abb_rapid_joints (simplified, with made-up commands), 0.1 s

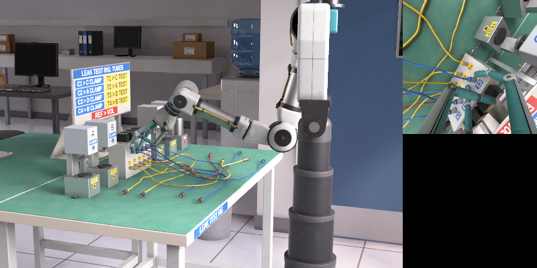R joints 9 -6 -8 106 -16 -76 16, 633 -215 97, 64 -11 -76, 74 -13 65, 51, tips 0 53 154, 20 7 197, -20 6 197. Torso joints 467. Base. Camera -22 1854 562, 20 -96 -18, -98 -20 0
MoveAbsJ [8.8,-5.9,-8.2,106.2,-16.3,-76.0,15.6], v10, fine, tool0;
g_MoveTo 51.1;
Set_thumb [0.0,53.1,154.2];
Set_index [20.2,6.8,197.0];
Set_middle [-20.4,6.1,197.3];
Set_torso [466.7];
Set_base [0.0,0.0,0.0];

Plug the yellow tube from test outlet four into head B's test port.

g_MoveTo 49.3;
Set_thumb [0.0,53.1,154.1];
Set_index [17.7,9.2,198.9];
Set_middle [-18.3,9.2,199.0];
Set_base [-0.1,0.0,0.0];
